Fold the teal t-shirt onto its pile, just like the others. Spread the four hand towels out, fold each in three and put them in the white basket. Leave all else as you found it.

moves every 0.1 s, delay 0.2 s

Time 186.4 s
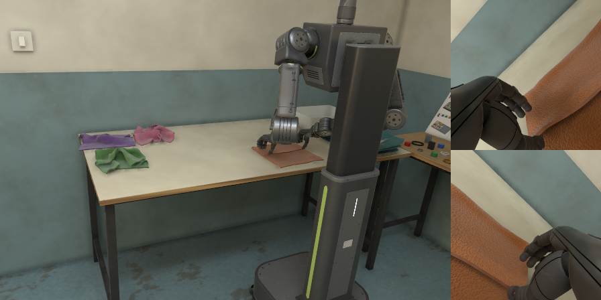C521 R606653688488596524459473587035t512516605i518563605m504563605r490564602l477565592e685594626 L559653662488596524542527413034t513484605i517437605m504437605r490437602l477435592e557594561

R519491459488500495500 L521492458488500495500e498486476
R519495460490500495500 L521495459490500495500
R518501462492500496500 L520500461492500496500
R517505464494500497500 L518505463494500497500
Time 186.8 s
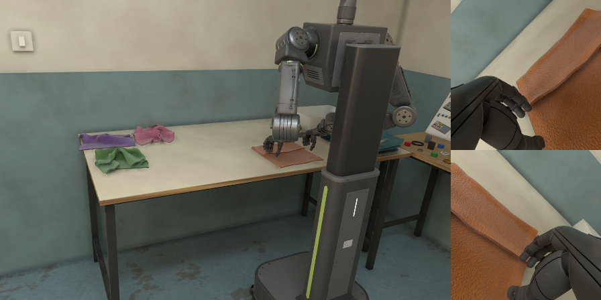C521 R612650675494599511457487590035t512516605i518563605m504563605r490564602l477565592e692590621 L566651649495599511543513411034t513484605i517437605m504437605r490437602l477435592e556589553

R514508470e511488486 L515508470
R510508477 L511508477498500499500
R506507486 L507506486
hold
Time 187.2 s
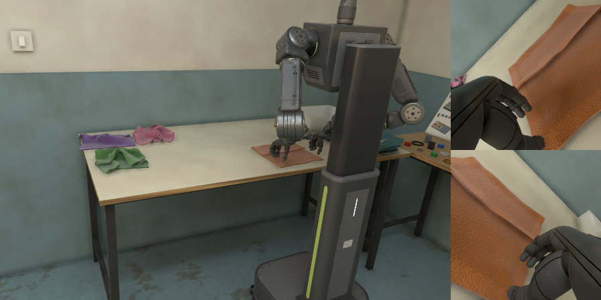C521 R618652664497600506457493590035t512516605i518563605m504563605r490564602l477565592e696585616 L572653638497600506543507410034t513484605i517437605m504437605r490437602l477435592e559585547

hold
hold
hold
R501506498499500500500 L500507500499500500500
R502512497 L500513500
